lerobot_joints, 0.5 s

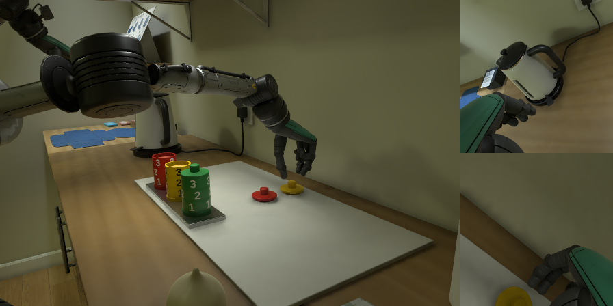R joints -45 114 41 69 90 -48 31, 596 -574 61, -1 -1 -100, 88 -47 0, 36, tips 15 22 124, 24 72 125, 6 72 125, -10 40 66, -21 39 60. L joints 122 29 -74 107 81 -102 75, 452 21 272, 0 0 -100, -100 0 0, 96, tips 15 12 123, 21 -106 124, 4 -106 125, -13 -107 122, -28 -104 102. Torso joints 223. Base. Camera -148 -856 305, 83 51 -24, 51 -86 -4
{"right_j1.pos": -45.4, "right_j2.pos": 113.9, "right_j3.pos": 41.1, "right_j4.pos": 68.6, "right_j5.pos": 89.5, "right_j6.pos": -48.3, "right_j7.pos": 31.2, "right_grip.pos": 37, "right_thumb_x.pos": 15.1, "right_thumb_y.pos": 21.6, "right_thumb_z.pos": 124.1, "right_index_x.pos": 23.5, "right_index_y.pos": 72.3, "right_index_z.pos": 125.2, "right_middle_x.pos": 6.3, "right_middle_y.pos": 72.2, "right_middle_z.pos": 125.5, "right_ring_x.pos": -9.6, "right_ring_y.pos": 40.1, "right_ring_z.pos": 66.1, "right_little_x.pos": -21.1, "right_little_y.pos": 39.2, "right_little_z.pos": 59.6, "left_j1.pos": 121.5, "left_j2.pos": 29.1, "left_j3.pos": -73.6, "left_j4.pos": 106.6, "left_j5.pos": 80.7, "left_j6.pos": -102.4, "left_j7.pos": 74.8, "left_grip.pos": 100, "left_thumb_x.pos": 15.1, "left_thumb_y.pos": 12.0, "left_thumb_z.pos": 123.1, "left_index_x.pos": 21.1, "left_index_y.pos": -105.7, "left_index_z.pos": 124.2, "left_middle_x.pos": 4.0, "left_middle_y.pos": -106.2, "left_middle_z.pos": 125.3, "left_ring_x.pos": -12.5, "left_ring_y.pos": -106.9, "left_ring_z.pos": 121.6, "left_little_x.pos": -28.1, "left_little_y.pos": -104.4, "left_little_z.pos": 102.2, "t1.pos": 223.1, "forward.pos": 0.0, "left.pos": 0.0, "turn_left.pos": 0.0}

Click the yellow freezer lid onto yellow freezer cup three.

{"right_j1.pos": -47.6, "right_j2.pos": 114.3, "right_j3.pos": 40.3, "right_j4.pos": 68.9, "right_j5.pos": 89.1, "right_j6.pos": -45.6, "right_j7.pos": 32.9, "right_grip.pos": 27, "right_thumb_x.pos": 15.1, "right_thumb_y.pos": 26.6, "right_thumb_z.pos": 124.1, "right_index_x.pos": 23.5, "right_index_y.pos": 68.3, "right_index_z.pos": 125.2, "right_middle_x.pos": 6.3, "right_middle_y.pos": 67.2, "right_middle_z.pos": 125.5, "right_ring_x.pos": -9.7, "right_ring_y.pos": 40.0, "right_ring_z.pos": 66.8, "right_little_x.pos": -20.8, "right_little_y.pos": 39.5, "right_little_z.pos": 60.0, "left_j1.pos": 121.5, "left_j2.pos": 29.0, "left_j3.pos": -73.6, "left_j4.pos": 106.5, "left_j5.pos": 80.7, "left_j6.pos": -102.4, "left_j7.pos": 74.8, "left_grip.pos": 100, "left_thumb_x.pos": 15.1, "left_thumb_y.pos": 12.0, "left_thumb_z.pos": 123.1, "left_index_x.pos": 21.1, "left_index_y.pos": -105.7, "left_index_z.pos": 124.2, "left_middle_x.pos": 4.0, "left_middle_y.pos": -106.2, "left_middle_z.pos": 125.3, "left_ring_x.pos": -12.5, "left_ring_y.pos": -106.9, "left_ring_z.pos": 121.6, "left_little_x.pos": -28.1, "left_little_y.pos": -104.4, "left_little_z.pos": 102.2, "t1.pos": 223.1, "forward.pos": 0.0, "left.pos": 0.1, "turn_left.pos": 0.0}
